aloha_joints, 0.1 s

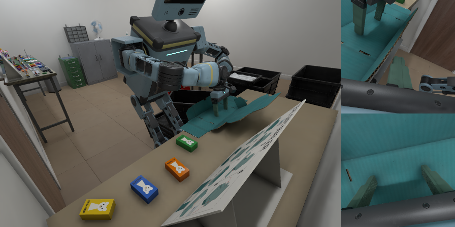R joints 114 10 -100 99 -107 80 -90, 469 23 16, 18 1 -98, 3 -100 0, 87. L joints 47 72 -54 135 -81 20 -49, 342 131 33, 23 -89 -41, -96 -27 4, 0. Torso joints 377. Base. Camera 870 -717 478, -64 58 -50, 69 72 -5
[0.812, 1.255, -0.937, 2.352, -1.407, 0.355, -0.860, 0.00, 1.995, 0.175, -1.737, 1.725, -1.869, 1.400, -1.577, 0.79, 0.377, 0.000, 0.000, 0.000]

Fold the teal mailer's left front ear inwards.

[0.832, 1.271, -0.884, 2.298, -1.228, 0.519, -1.058, 0.00, 1.985, 0.181, -1.742, 1.726, -1.873, 1.388, -1.582, 0.80, 0.377, 0.000, 0.000, 0.000]
